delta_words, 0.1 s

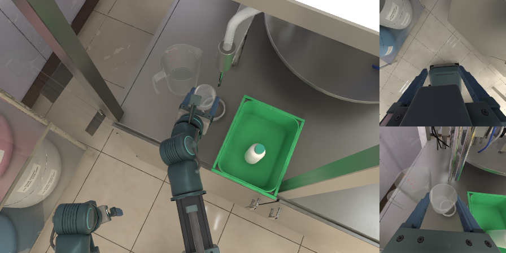R 42 829 323, 27 59 76, 93 4 -37, 59. L -237 926 -3, 0 100 0, 94 0 35, 80. Camera 1791, 0 96 27, 100 0 0

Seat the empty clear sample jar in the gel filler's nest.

R right 26 down 20 away 12 tipnear 6 tipleft 1 close 6 L right 0 tipaway 0
